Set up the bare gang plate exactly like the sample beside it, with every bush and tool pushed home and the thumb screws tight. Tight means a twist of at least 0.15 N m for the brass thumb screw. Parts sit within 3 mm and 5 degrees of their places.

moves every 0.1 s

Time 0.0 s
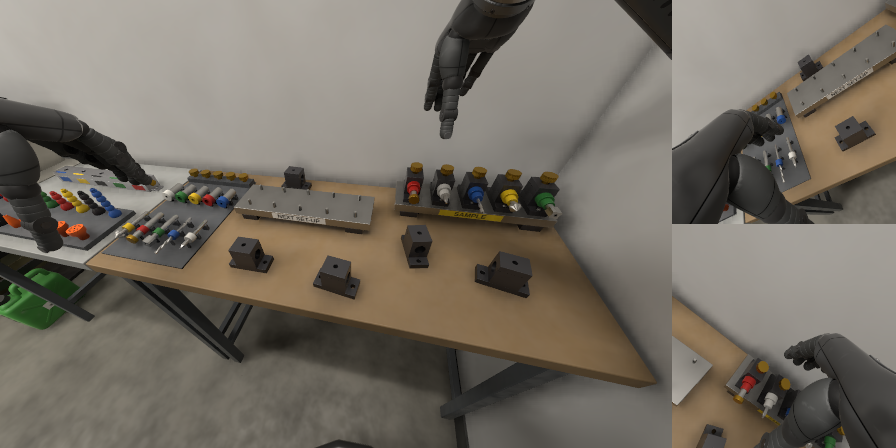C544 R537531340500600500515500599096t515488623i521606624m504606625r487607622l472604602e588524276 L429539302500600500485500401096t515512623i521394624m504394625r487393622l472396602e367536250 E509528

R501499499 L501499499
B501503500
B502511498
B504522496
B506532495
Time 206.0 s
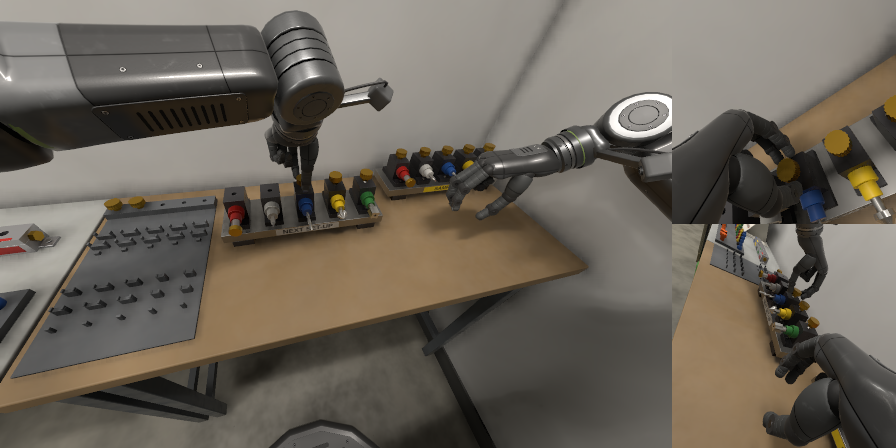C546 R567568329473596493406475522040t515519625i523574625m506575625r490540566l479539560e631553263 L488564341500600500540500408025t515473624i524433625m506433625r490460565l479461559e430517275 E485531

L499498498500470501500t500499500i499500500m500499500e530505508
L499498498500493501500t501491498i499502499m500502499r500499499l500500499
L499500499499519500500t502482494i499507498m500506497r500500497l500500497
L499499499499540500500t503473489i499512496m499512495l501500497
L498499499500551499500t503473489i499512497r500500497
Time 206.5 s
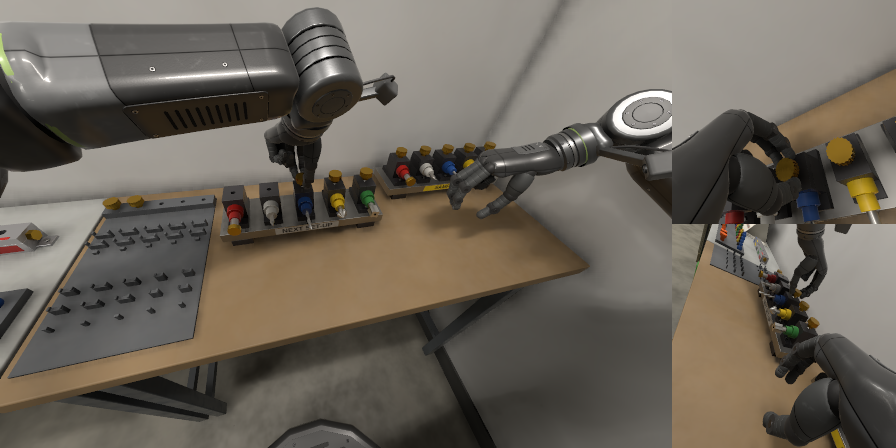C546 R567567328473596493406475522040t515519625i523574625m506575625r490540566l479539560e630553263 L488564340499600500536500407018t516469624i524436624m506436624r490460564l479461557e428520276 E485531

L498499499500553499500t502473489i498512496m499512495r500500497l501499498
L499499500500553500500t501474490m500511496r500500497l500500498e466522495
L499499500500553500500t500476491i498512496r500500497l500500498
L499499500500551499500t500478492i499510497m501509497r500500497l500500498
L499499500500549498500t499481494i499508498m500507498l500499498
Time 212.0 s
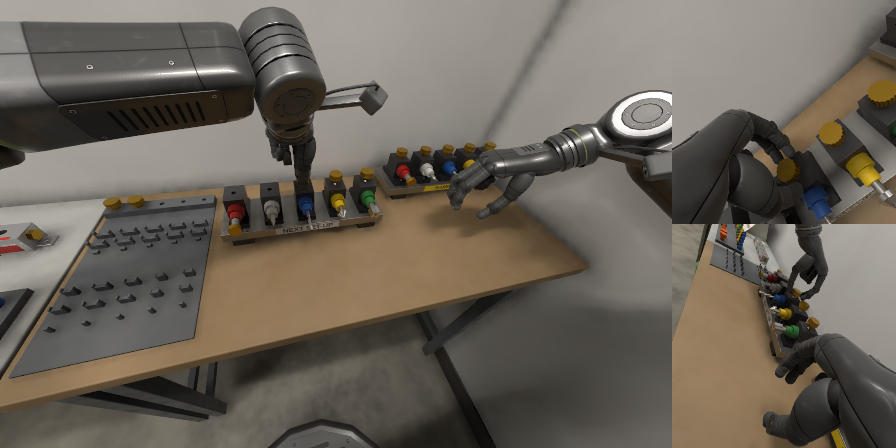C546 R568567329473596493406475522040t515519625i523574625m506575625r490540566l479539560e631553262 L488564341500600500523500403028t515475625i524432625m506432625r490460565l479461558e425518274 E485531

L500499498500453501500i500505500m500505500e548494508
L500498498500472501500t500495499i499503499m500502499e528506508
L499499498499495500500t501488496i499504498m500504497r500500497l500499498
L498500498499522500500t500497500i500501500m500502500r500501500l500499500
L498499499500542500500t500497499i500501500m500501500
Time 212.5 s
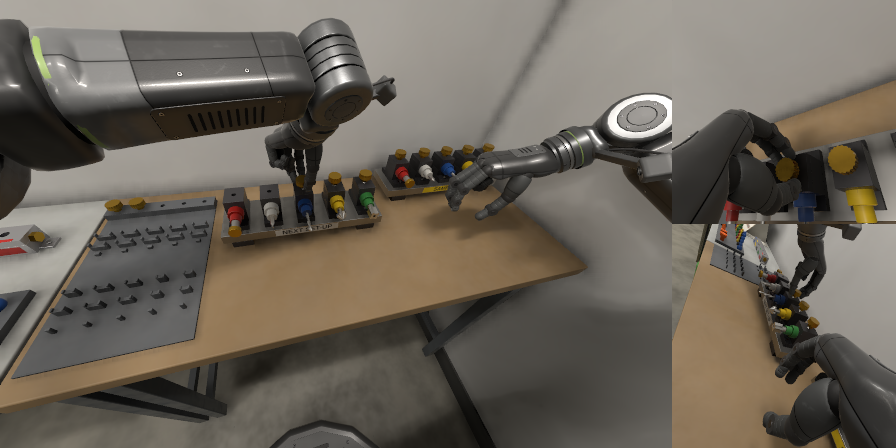C546 R567568329473596493406475522040t515519625i523574625m506575625r490540566l479539560e630553263 L488565341499600500550500413020t516471624i524436625m506436625r490460565l479461558e432519277 E485531

L498499499500550499500t500492498i499504499m500503499r500499500l500500501
L499499499500552499500t501484495i499507497m500506497r500500497l500500497
L500499499500553500500t500485496i499507498m500505498l501500497e467523496
L500499499500551500500t500487497r500500497
L500498499500549499500t500486496r500500497l501499498
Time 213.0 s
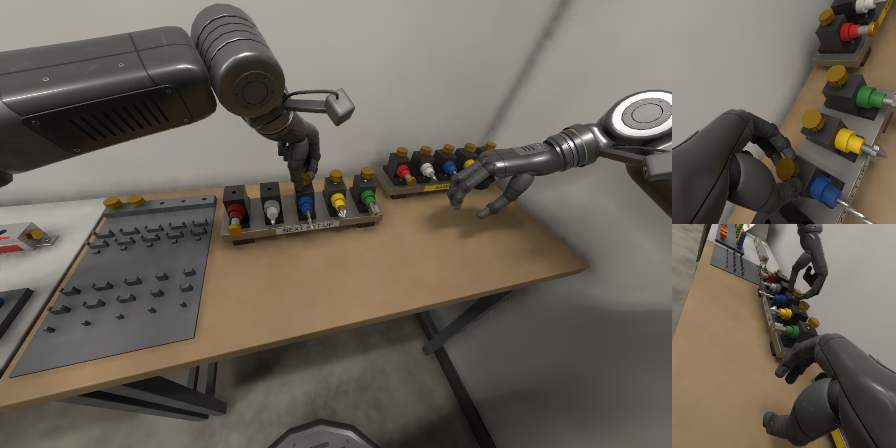C547 R568567328473596493406475522040t515519625i523574625m506575625r490540566l479539560e631553262 L488564340499600500460499408018t516470624i524436625m506437624r490460563l479461556e414529274 E485531

L499498499500549499500t500487496l500500498
L499499499500549499500t500489497m500504499r500500497l500500498
L500499499500549499500t499491498i499504499m500503499r500500497l500500498e519518512
L500499499500551499500t499492498l500499498
L500499499500551500500t499493498m500502499e545502515
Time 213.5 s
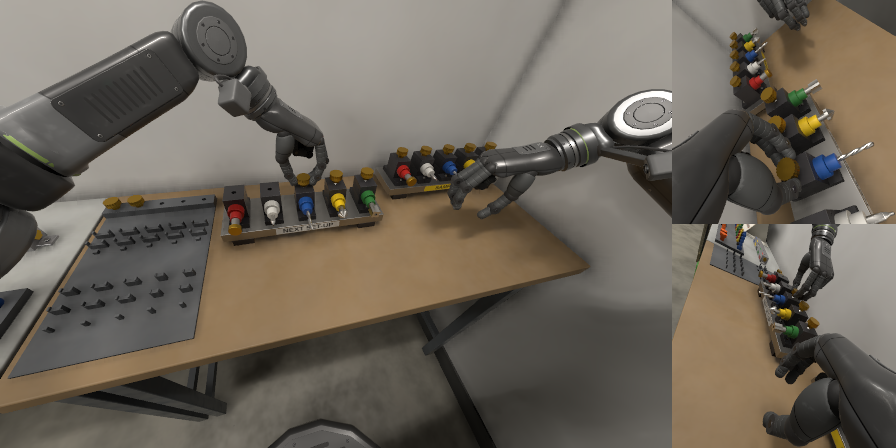C547 R568567328473596493406475522040t515519625i523574625m506575625r490540566l479539560e631553262 L488564340500600500403500476019t515470624i523436625m506436625r490460559l479460553e420540279 E485531

L500499498500537499500t500496499i500502500m500501500
L500498498500516500500t500499500i501500500m500500501r500500501l500501501
L499499498500491500500t501500500i500499500m500499500
L499499498501468501500t500501500i500498500m500498500e467498490
L498499498501455501500t500501500i500497500m500497500
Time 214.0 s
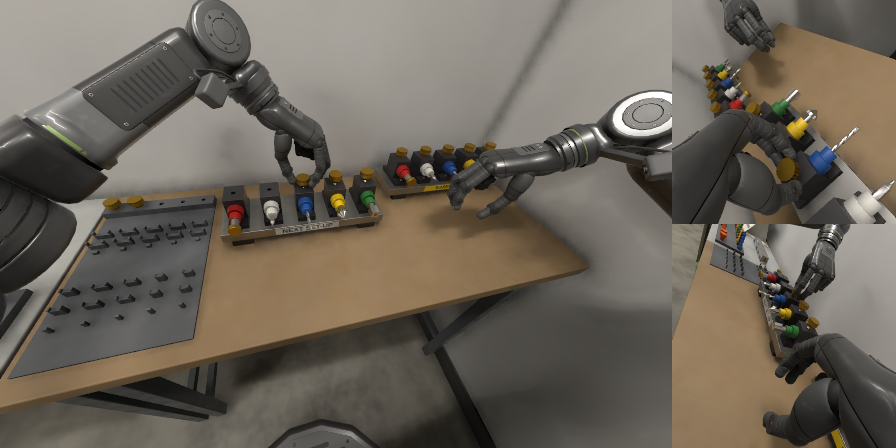C547 R567567328473596493406475522040t515519625i523574625m506575625r490540566l479539560e631553262 L488564340500600500401500488022t515472625i524435625m506435625r490460559l478460554e422540280 E485531

L499498498500452500500t500503500i500496500m500496500
L500499499500452499500e479479486
L500499499501452499500r500500501l500500501
L499498499500452500500r500500503l501501502
L500498499500451500500r500500504l501501503
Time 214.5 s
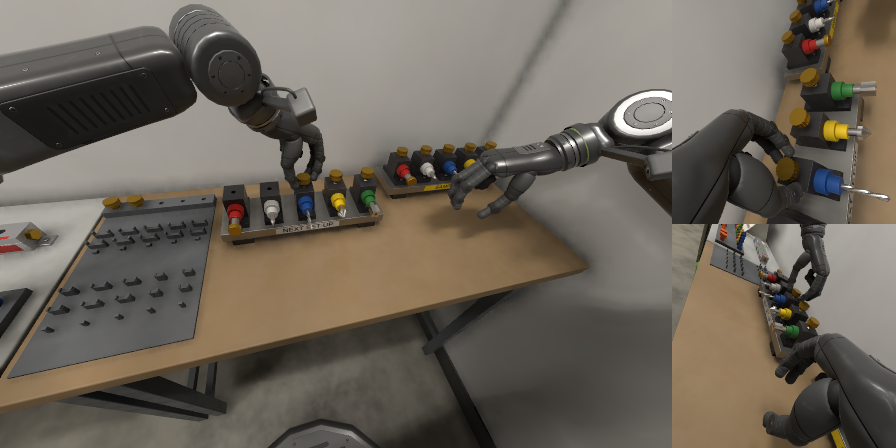C547 R568567328473596493406475522040t515519625i523574625m506575625r490540566l479539560e631553262 L488564340499600500448499415028t515475625i524431625m506431625r490460560l478461555e412527273 E485531

L500499499500450500500
L500499499501449500500r500499503l500500502e533474502
L500499499500448500500t500496500i500503500m500503500r500499503l500500503
L500498499500448500500t500495500i500505500m500505500e548484506
L499499498500451501500i500505500
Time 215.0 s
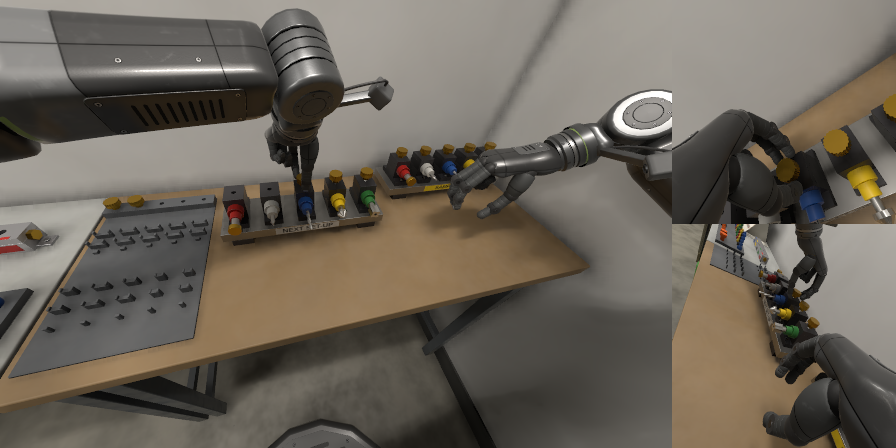C547 R568567328473596493406475522040t515519625i523574625m506575625r490540566l479539560e631553262 L488564341500600500530500405026t515473625i524432626m506433625r491460565l479461558e430515274 E485531

L499498498500469501500t501490498i499504499m500503499r499500500l500499500e533501507
L499499498500488500500t502482494i499506498m500505497r499500497l500499498
Lt501498499i500501500m500501500r500500501l500500501
Lr500500501l500500501
L499499499499504500500t500496499i500501500
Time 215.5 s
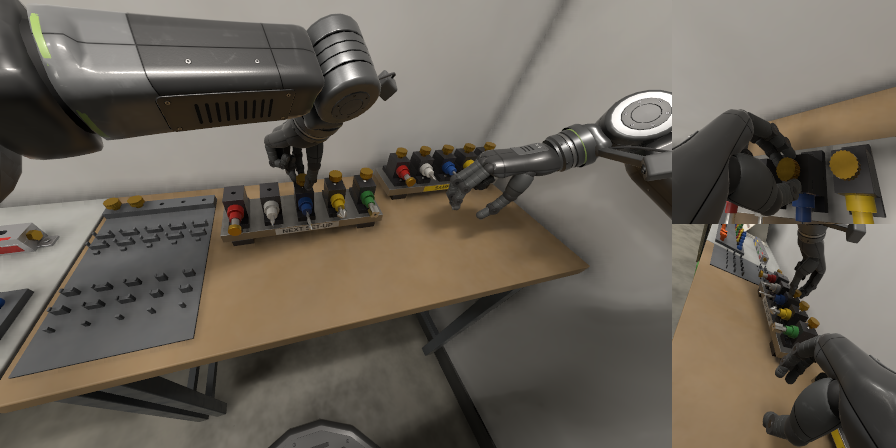C546 R567567329473596493406475522040t515519625i523574625m506575625r490540566l479539560e631553263 L488564340500600501563501422021t515472624i524435626m506436625r490460566l479461559e437516276 E485531

L499499499499522500500t501488498i499504499m500503499r500500498l500499498
L499499499500541500500t501484496i499506498m500505498r500500497l501500497
L498499499500550500500t500486496l501500497
L499499499500552500500t499488497r500500497l501499498e460518495
L499499499500552499500t499491498i499504499m500503499r500500497l501500498
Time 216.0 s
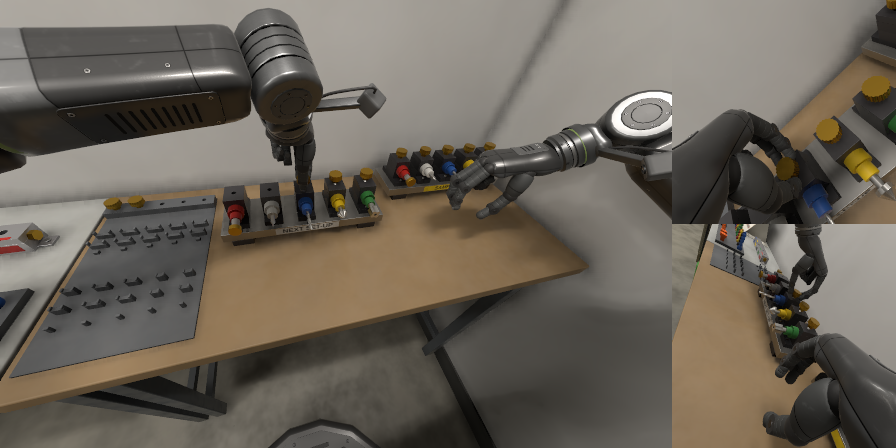C546 R567567329473596493406475522040t515519625i523574625m506575625r490540566l479539560e631553263 L488565340499600500499500400018t516469624i524436625m506436625r490460563l479460557e420521274 E485531

L499499499500552499500t499493498i499503499l500500498
L499499499500550499500t499494498m500502499r500500497l500500498
L499499499500549499500t498496499i500502500r500499498e495527506
L500498499500549499500
L500498499501548499500t499493498i500504499m500504499
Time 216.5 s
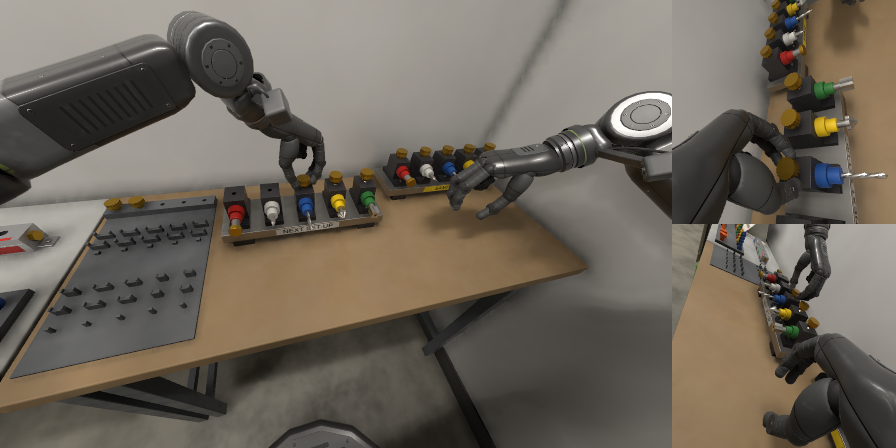C546 R568567329473596493406475522040t515519625i523574625m506575625r490540566l479539560e631553262 L488565341499600500419499441020t515470625i524435626m506436625r490459559l479460554e413535276 E485531

L500499499500548499500t499491498r500499499l500499499
L499499499500549499500t499493498m500503499
L500499498500540499500t499496499i500502499m500501499
L500499498500521500500t499500500i499500500m500500499r500501501l500501501
L500499498500497500500t500501500i500499500m500499500r500501501l500501501
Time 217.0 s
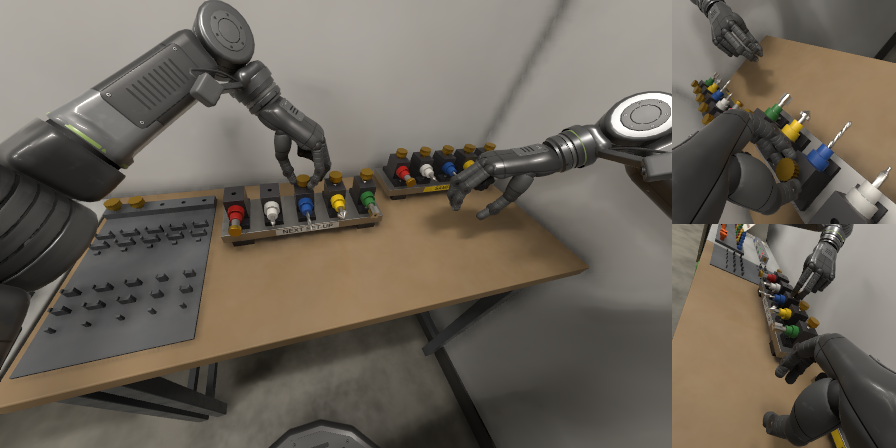C546 R568568329473596493406475522040t515519625i523574625m506575625r490540566l479539560e631553262 L488565341501600500400501509020t515471625i524436625m506436625r490458559l478459553e428541282 E485531

L499499499500472501500t500501500i500498500m500498500
L498499499500456501500t500501500i500497501m500497501e461496486
L499498498501451500500t501502500i500497500m500497500
L500498498501451499500t500503500i500496500m500497500
L501499498500451499500i500498500r500500501l501500501
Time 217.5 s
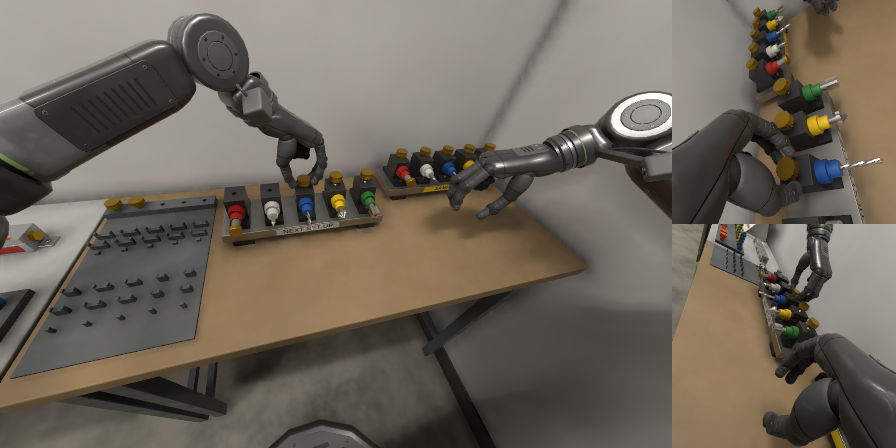C546 R568567329473596493406475522040t515519625i523574625m506575625r490540566l479539560e631553262 L488565341499600500420500440026t515474625i524432625m506432625r490459559l478460554e413537276 E485531

L500499499500452499500t500502500i500499500r500500502l500500502e500470492
L499499499500451500500
L499498499500450500500r500500502l500500502
L500498499500449500500r500500502
L500498499500448500500t500496500i500503500m500502500r500501505l501501504e541479506
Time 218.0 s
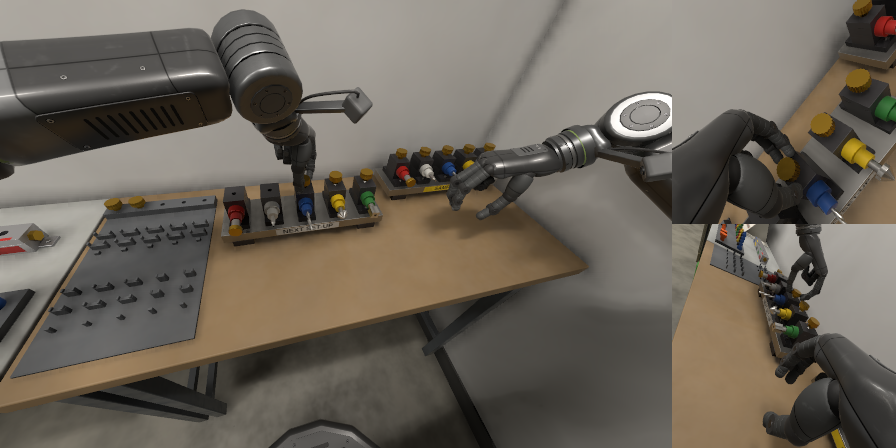C546 R568568329473596493406475522040t515519625i523574625m506575625r490540566l479539560e631553263 L488565341500600500500500400029t515475625i524431625m506431625r490459562l478460556e419522274 E485531

L500499499500448500500t500494500i500505500m500504500
L500499498500450501500i500505500m500504500
L500499498500467501500t500497499i500501500m500501500e534503508
L499499498500490500500t502489497i499503499m500503499r500499498l500500498
L498499499499517500500t502489496i499504498m500503498r500500497
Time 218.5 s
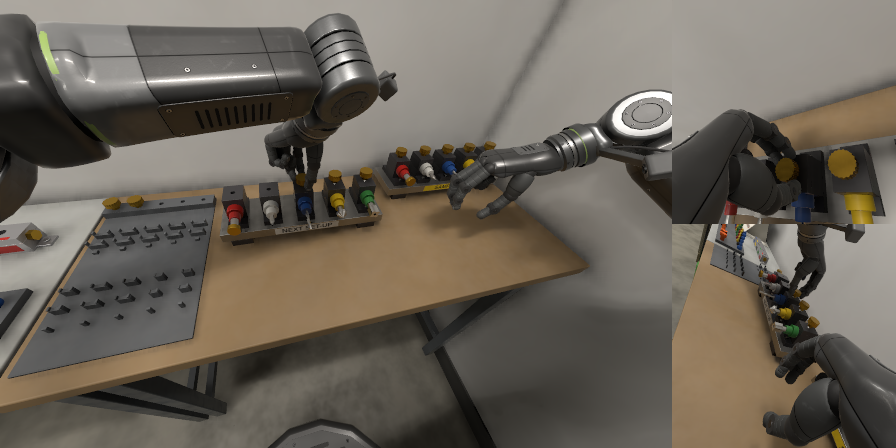C547 R567567328473596493406475522040t515519625i523574625m506575625r490540566l479539560e630553262 L488564340500600500561500421021t514471624i524435625m506435625r490460566l479461560e435519277 E485531

L498498499499539500500t502485496i499506498m500505498l501500497
L498499499500550500500t501482494i499508498m500506498r500500497l501499497
L498499499500553500500t500478492i499509497m500507497r500500497
L499499499500553499500l500500498
L499499499500553499500t499479493i499510497m500508497r500500497l500500498e474526498
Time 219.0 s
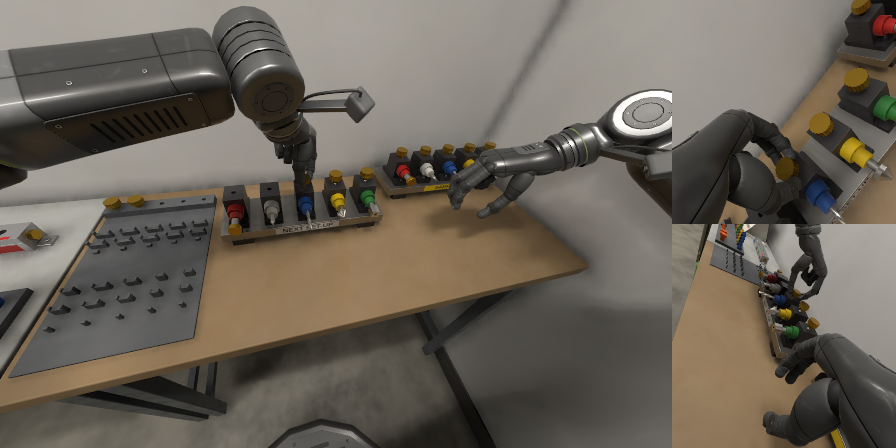C546 R567567329473596493406475522040t515519625i523574625m506575625r490540566l479539560e631553262 L488565340499600500480499402017t516469624i524437625m506436624r491460561l479460555e416527275 E485531

L499498500500551499500t499480493l500500498
L499498500500550499500t499481494r499500497l500499498
L499498500500549499500t499482494i498508498m499507498r499499497l500499498
L499498500500549499500t499484495i498507498m499506498l500499498
L500499499500551499500t499485495e530511513
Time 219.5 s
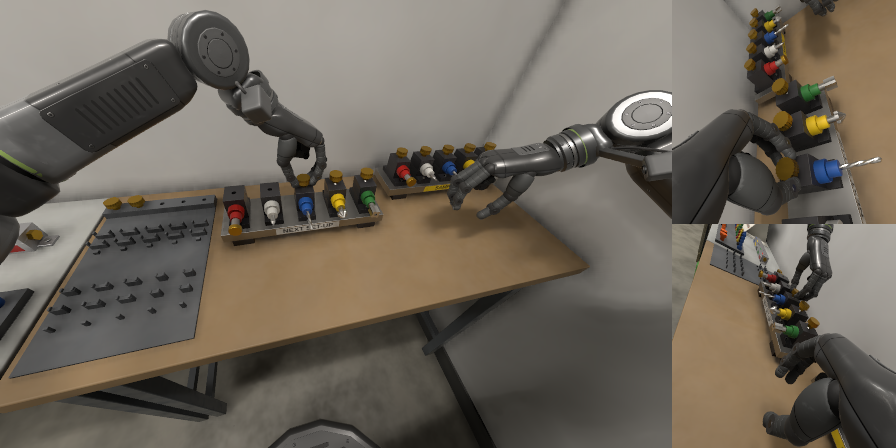C546 R568567329473596493406475522040t515519625i523574625m506575625r490540566l479539560e631553262 L488565340499600500410499457018t516469624i524436625m506436624r490459557l479459552e416540278 E485531

L500499499500552499500t498487496i499506498m500505498r500499499
L500498499500539499500t499494498i500503499m500502499
L500499499500519498500t501500500i501500500m501500500r500500501l500500501
L500498499500492499500t500501500i500499500m500499500r500501501e492498498
L499498499500468500500t500501500i500498500m500498500
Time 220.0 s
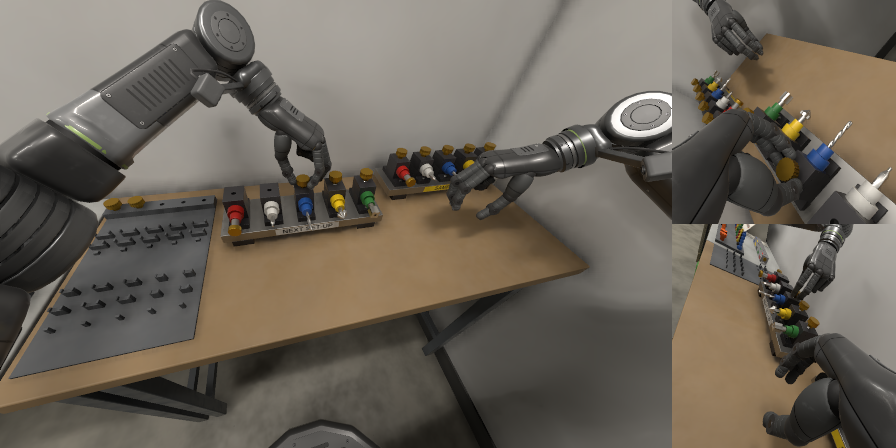C546 R567567328473596493406475522040t515519625i523574625m506575625r490540566l479539560e631553262 L488565341500600500400500502021t516472624i524436625m506436624r490459558l478459552e426540282 E485531

L499499498500455500500t499501500i499497500m500497500
L500499498500451499500t500502500i500497500m500497500e468487485
L500498498500451499500i500498500m500498500
L500498498500452500500t500502500i500499500r500500502l501501502
L500499498500452500500t500502500m500500501r500500504l501502503
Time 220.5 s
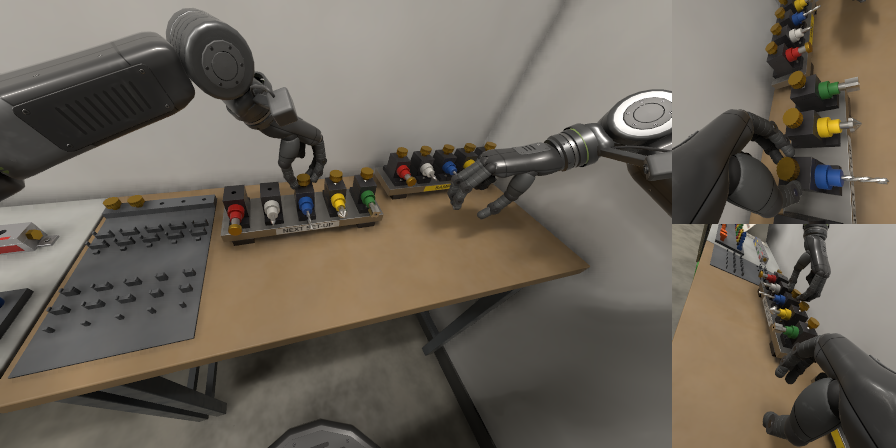C546 R568567328473596493406475522040t515519625i523574625m506575625r490540566l479539560e631553262 L488564340499600500435499424026t515473624i524432625m506432624r490460558l478459553e412532274 E485531

L500499499501451499500m500499501r500501504l500501502
L500498499501450499500i500499500r500500502l500500502e524471500
L500499499500449500500r500500502l500500502
L500498499500448500500t500497500i500502500m500503500r500499504l501500504e544478506
L500500499500447500500t500495500i500504500m500505500
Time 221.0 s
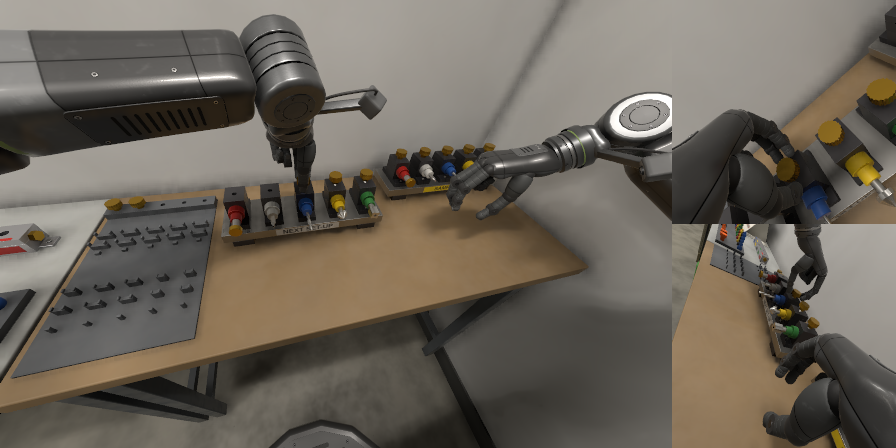C546 R568568329473596493406475522040t515519625i523574625m506575625r490540566l479539560e631553263 L488565341500600500522500403028t515474624i524431625m506432625r490460563l479461557e425519275 E485531

L500498499500452500500
L500498498499471500500t500499500i500499500m501500500l500500501
L499499498t501491497i499502499m500503498r500500499l500500499
Lt502483495i499506498m500507497r500500497l500500497
Lt502478493i499509498m499509496
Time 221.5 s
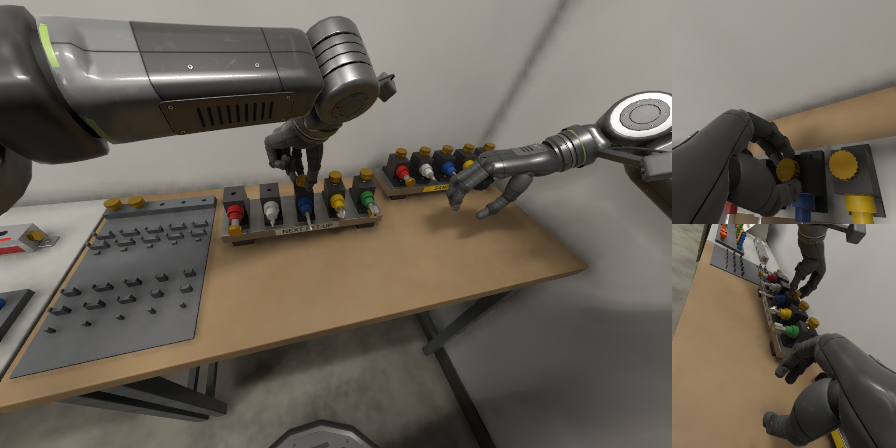C546 R567567329473596493406475522040t515519625i523574625m506575625r490540566l479539560e631553263 L488565341500600500563500422020t515471624i523435624m506436624r490460565l479461558e437517277 E485531

L499499499500505500500t503470488i498513496m499513494r500500497
L499499499500523500500i498512496r500500497l501499498
L498499499500542500500t503472489i498513496m500513495l501499498
L498499499500551500500t502474490i499512496r500500497l501499498
L499499499500553500500t501476491i499511497m500511496r500500497l500500498
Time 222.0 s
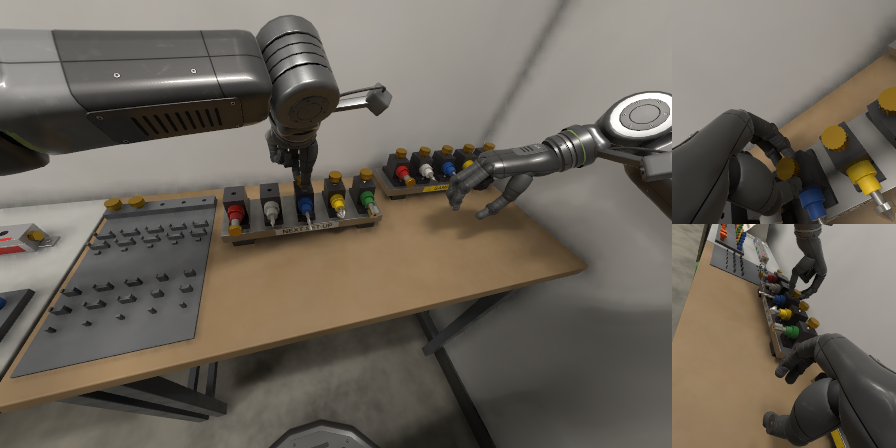C546 R567567329473596493406475522040t515519625i523574625m506575625r490540566l479539560e631553263 L488565341499600500516500401017t517469624i523436625m506437624r490460560l479460555e423521275 E485531

L500499499500552499500t499478492i499510497m500509496l500500498e467524497
L500499499500552499500t499483494i499508498m500507497r500499497l500500498
L500499499500550499500t498485495i499506498m500506498l500499498
L499499499500549499500t499487496m500506498
L499499499500549500500i499505498r499499499
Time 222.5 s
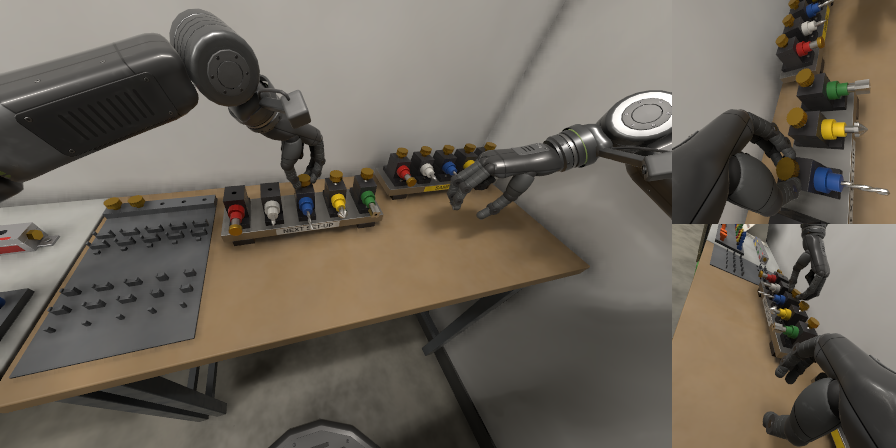C546 R568567329473596493406475522040t515519625i523574625m506575625r490540566l479539560e631553262 L488565340500600500429500429018t516470624i524436625m506437625r490459557l479459551e412535275 E485531

L500499499500549500500t499486496l500499499e520519513
L500499499500551500500i499506499r499498499
L500499499500551499500t499486496
L500499498500537499500t499494498i499503499m500503499r500499500
Lt500501500i500500499m500499500r500501501l500501501
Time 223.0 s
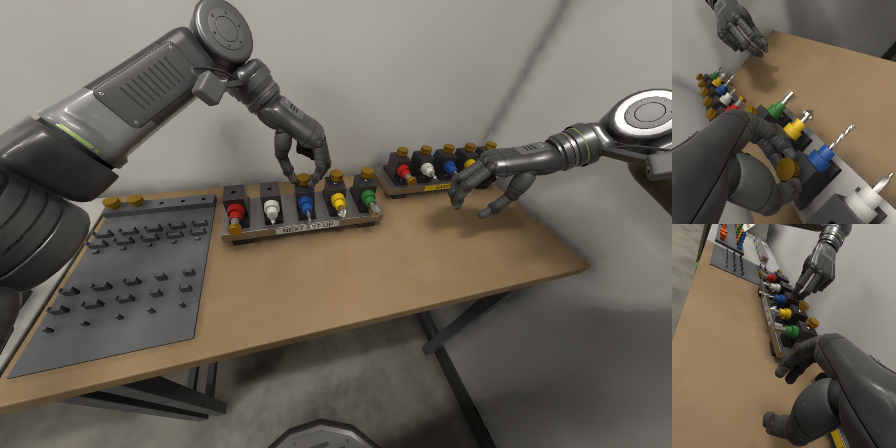C547 R568567328473596493406475522040t515519625i523574625m506575625r490540566l479539560e631553262 L488564340501600499400501507019t516471624i524437625m506437624r490457556l478458551e428540282 E485531

L499499498501489501500i500498500
L498499498501466501500t500501500i500497500m500497500r500501500e465497489
L498499498500453501500t500501500i500497500m500497500
L499498498500450500500
L500499499501450500500
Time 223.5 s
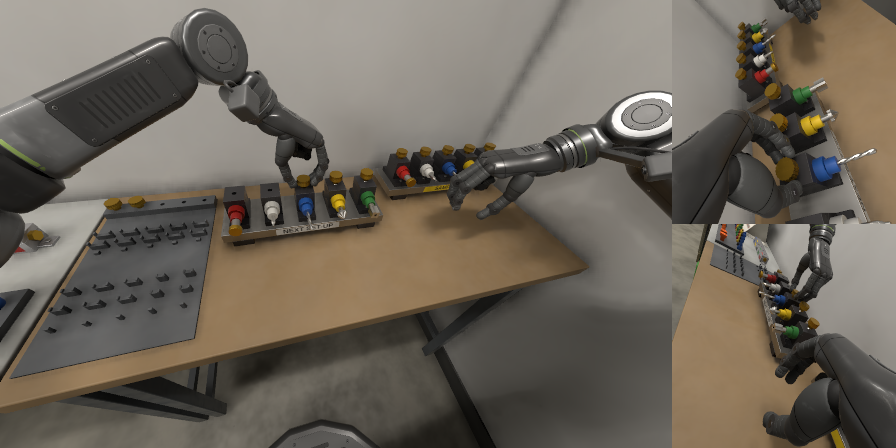C546 R568567329473596493406475522040t515519625i523574625m506575625r490540566l479539560e631553262 L488565340499600499413499451025t515473624i524433624m506433625r490458556l478459551e414538277 E485531

L500499499501452500500i500501500e491473489
L500499499500452499500t500501500i500500501m500499500r500501503l501500501
L499498499500451499500i500499501r500501504l500500503
L500498499500450500500t500501500i500498501m500498501l501501503e525471500
L500499499500449500500t500501500r500501506l501503504
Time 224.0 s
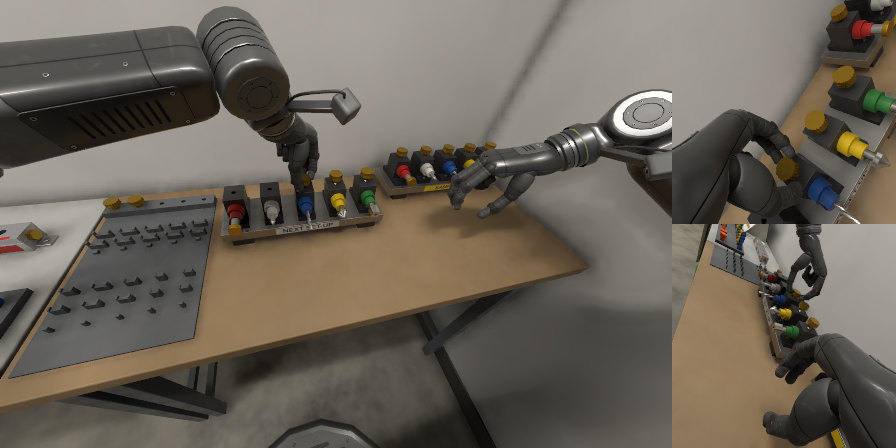C546 R568567329473596493406475522040t515519625i523574625m506575625r490540566l479539560e631553262 L488565340500600499485499401027t515474624i524432625m506432625r490459560l478459554e417523273 E485531

L500498499500447501500t500497500i500503500m500503500r500500506l501502506
L499499499500447501500t500498500i500501500m500501500r500500505e550485507
L500499499500454501500t501486496i499507498m500507497r500499501l500499501e545497508
Re500499501 L500498498500473500500t500501500i500503500m500503500r500500501l500500501
L499500498500498500500t501489498i499505499m500505499r500500499l500500499e501510505
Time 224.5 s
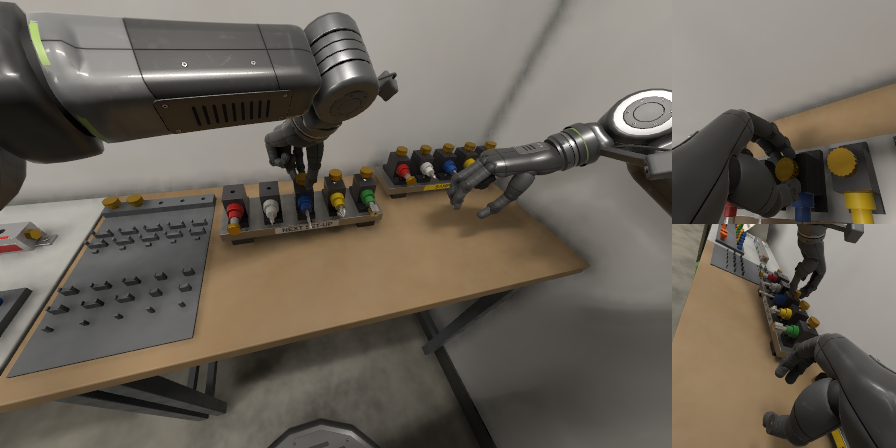C547 R567567328473596493406475522040t515519625i523574625m506575625r490540566l479539560e630552262 L488564340500600500562500421020t515471623i524436625m506435624r490459565l479461559e436517276 E485531

L498499499500525500500t503475492i498511497m499511496r500500497l500500498e477509500
L498500498499543500500t504463483i497517493m499516492l501500497
L498499499499551500500t503467485i498515494m499514493r500500497l501499497
L499499499500553500500t501471488i498515495m500513494r500500497l501499498e461518494
L499499499500552499500t501475490i499513496m500512495l501499498
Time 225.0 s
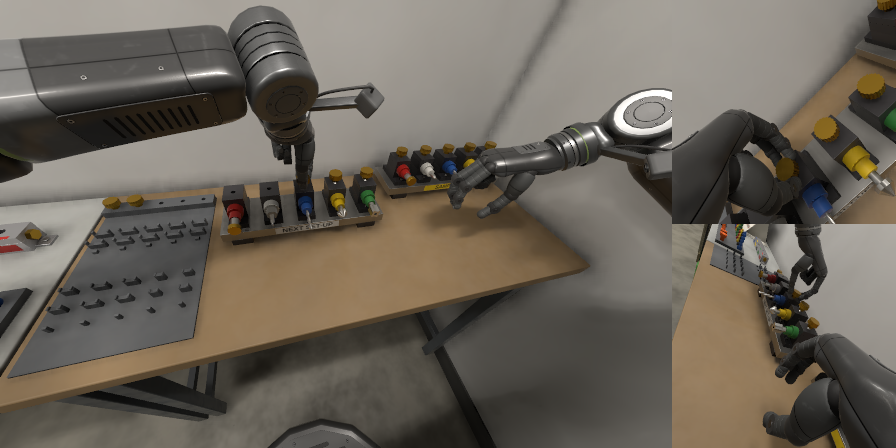C547 R567567328473596493406475522040t515519625i523574625m506575625r490540566l479539560e631552262 L488564340499600500494500400017t516469624i524437625m506437624r490459562l479460556e419524275 E485531

L499499499500551499500t500479493i498511497m500510497r500500497l500500498
L499499499500549499500t500482494i499509497m500508497l500500498
L499499499500549499500t499488496i498506498m500506498r500499497l500500498
L499499499500549499500t499490497i499505498m500505498l500499498
L499499499500549499500t498492498i499505499r500499498e521518513
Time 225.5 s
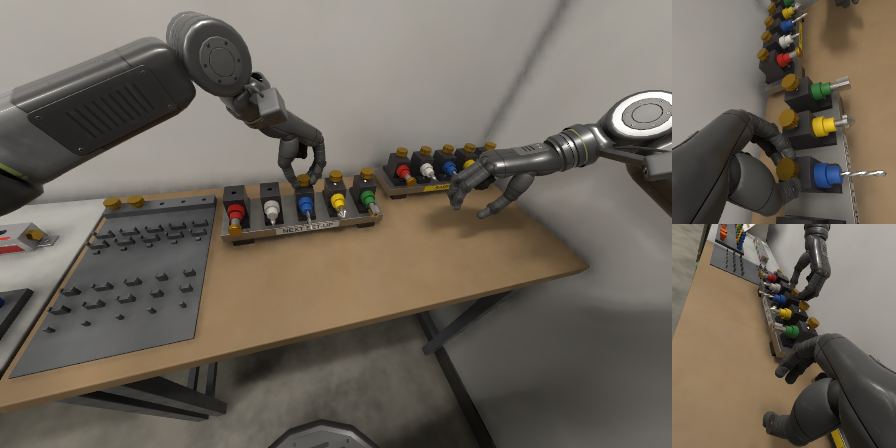C546 R568567329473596493406475522040t515519625i523574625m506575625r490540566l479539560e631552262 L488565340499600500417499444019t516470624i524436625m506436625r490459558l479460552e414538277 E485531

L499499499500551499500t499489497i499506499r500499498l500499499
L500499499500551499500r500499499e545500514
L500499499500535499500t500495499i499502499m500502499
L500499499500513500500t500501500i500499500m500499500r500501501
L499499499500485501500i500498500r500501501
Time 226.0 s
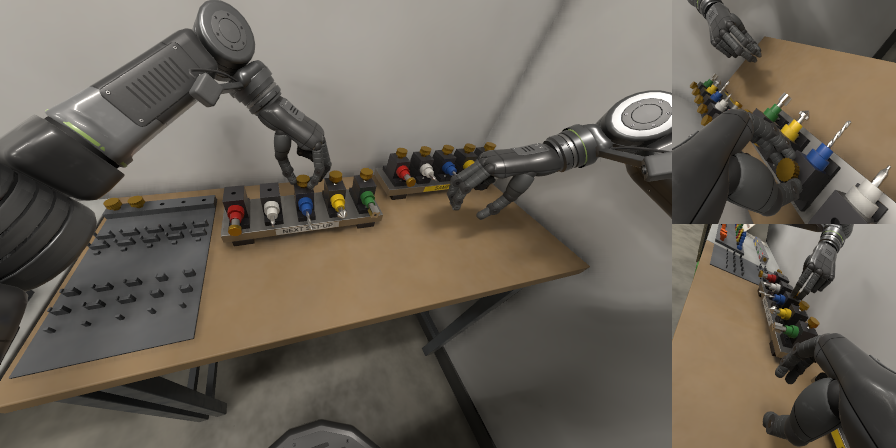C546 R568567329473596493406475522040t515519625i523574625m506575625r490540566l479539560e631552262 L488565341501600500400501510020t516471624i524436625m506436625r490458557l478459551e428540282 E485531

L499499499500463501500t500501500i500498500m500498500
L499499498500453500500t500502500i500497500m500497500e461494485
L500498497500451499500
L500498498500452499500e481477486
L500498498500452499500t500502500r500500503l501502502
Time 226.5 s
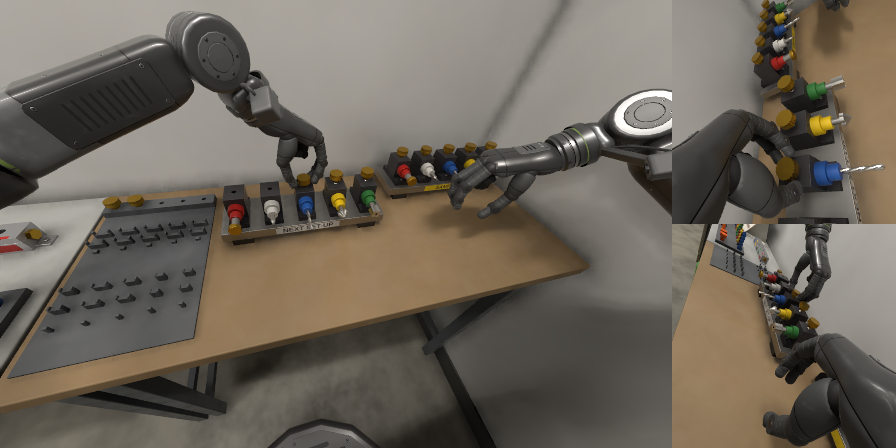C547 R568567328473596493406475522040t515519625i523574625m506575625r490540566l479539560e631552262 L488565340499600500424499435026t516474624i524432625m506432625r490459557l478459552e412534275 E485531

L500499498500451500500t499501500m500499500r500501504l501503503
L500499499500451500500t499501500i500499500l500501505
L500499499500451500500t499496500i500505500m500504500r500501506l500500506e525472501
L500499499500450500500
L500498499501460500500t500496500
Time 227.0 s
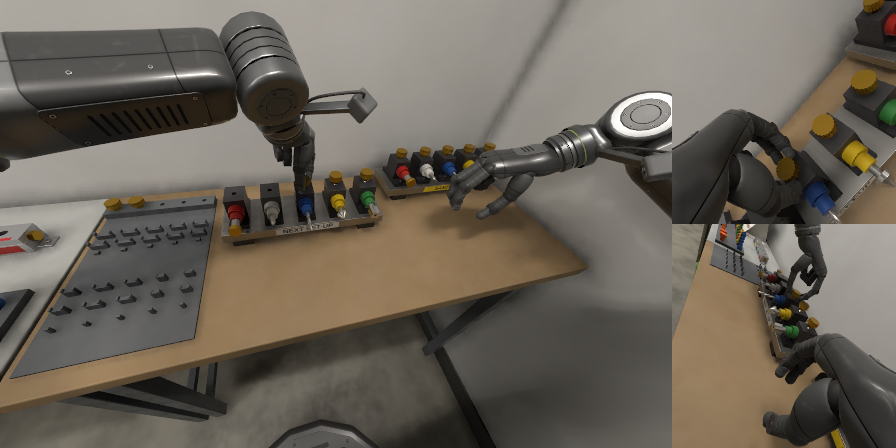C546 R568567329473596493406475522040t515519625i523574625m506575625r490540566l479539560e631552262 L488565341500600500505500400022t515472624i524435625m506435625r491460564l479461558e421520274 E485531

L499498499501480500500t501494498
Lt502482494i499507497m500507497r500499498l500500498
Lt503473490i498512496m499512495r500500497
Lt503476491m499510495l501500497
L499498499500512500500t502477492m499510496r500500497l501499497e494501499
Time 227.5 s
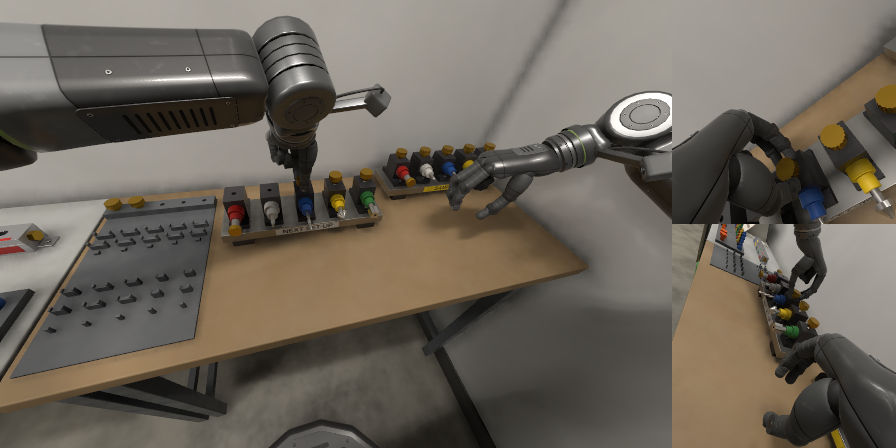C546 R567567329473596493406475522040t515519625i523574625m506575625r490540566l479539560e631552262 L488565340500600500523501403017t515469623i524437625m506437624r491460563l479461557e425518274 E485531

L499498500499532500500t502479493m500509497r500500497
L499498499499545500500t501480494i498510497m500507498l500500498
L499499499500549499500t501483495i499509498m500506498r499500497l500500498
L499499499501549499500t500487496i499507498m500505498l500500498e480527501
L499498499500549499500t499489497i499506498m500504498r500499497l500499498
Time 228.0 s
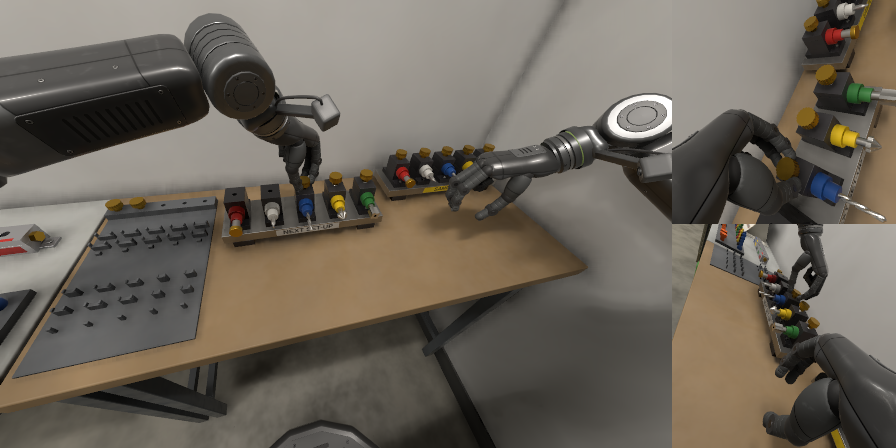C546 R567568329473596493406475522040t515519625i523574625m506575625r490540566l479539560e631553263 L488565341499600500450500414017t516469624i524436625m506437625r490460559l479460553e412528274 E485531

L500499499500549500500t499493498i499504499m501502499r500499498l500499498
L500498499500549499500t499494498
L500498499500549499500t499492498i499505499r500499499l500499499
L500499499500550499500t497492498i499506498l500499499
L500499498500545499500t497494499i500504499m500502500
